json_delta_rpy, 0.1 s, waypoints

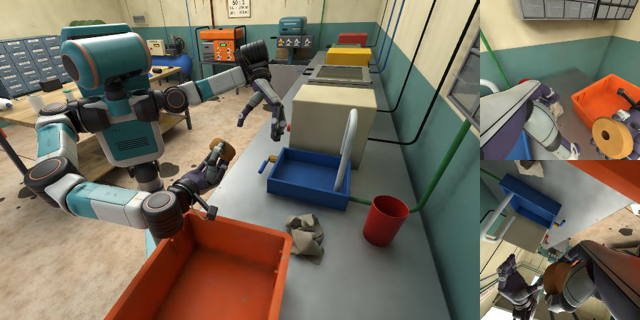R 477 256 284, -45 69 57, -53 31 -79, 61, tips 14 10 122, 21 85 123, 4 86 123, -13 82 120, -28 82 106. L 464 357 322, 25 -56 -79, -84 -54 11, 91, tips 15 6 122, 21 -100 120, 4 -101 123, -13 -102 120, -28 -99 100. Camera 958 119 596, -78 29 -56, 38 93 -4

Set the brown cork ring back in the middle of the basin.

{"right": {"position": {"x": -0.2, "y": -1.6, "z": -0.2}, "rotation": {"roll": 0.1, "pitch": -0.3, "yaw": 0.1}, "grip": 0.49, "thumb": {"thumb_x": 0.1, "thumb_y": 22.1, "thumb_z": -4.2}, "index": {"index_x": -1.4, "index_y": -11.6, "index_z": 0.6}, "middle": {"middle_x": 1.3, "middle_y": -10.5, "middle_z": -1.7}, "ring": {"ring_x": 1.0, "ring_y": -2.8, "ring_z": 0.3}, "little": {"little_x": 0.0, "little_y": 0.1, "little_z": 0.0}}, "left": {"position": {"x": -14.6, "y": -19.2, "z": 14.2}, "rotation": {"roll": -0.7, "pitch": 0.1, "yaw": -0.1}, "thumb": {"thumb_x": 0.0, "thumb_y": 0.3, "thumb_z": 0.0}, "index": {"index_x": -0.1, "index_y": -0.3, "index_z": 0.2}, "middle": {"middle_x": 0.1, "middle_y": 0.3, "middle_z": 0.0}, "ring": {"ring_x": 0.1, "ring_y": 0.0, "ring_z": 0.0}, "little": {"little_x": 0.1, "little_y": -0.3, "little_z": 0.2}}}
